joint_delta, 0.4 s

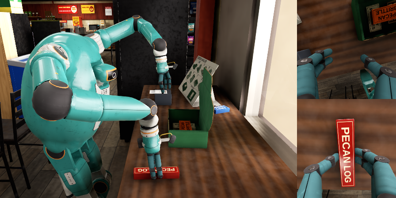R joints 51 78 -64 116 -111 67 -43, 395 -324 23, 14 0 -99, 11 -99 1, 32, tips 0 -24 145, 12 25 146, -12 25 146. L joints 108 72 -103 120 -86 62 -39, 418 205 173, 15 -4 -99, -29 -96 0, 67, tips 0 43 146, 12 -41 147, -12 -41 147. Torso joints 487. Base. Camera 428 -1026 527, -8 94 -32, 100 8 -1

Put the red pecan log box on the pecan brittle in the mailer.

R566521514525575550449485t500508498i500495499m500494498 L499500500499500500499501t500500500i500499500m500499500 B500500500
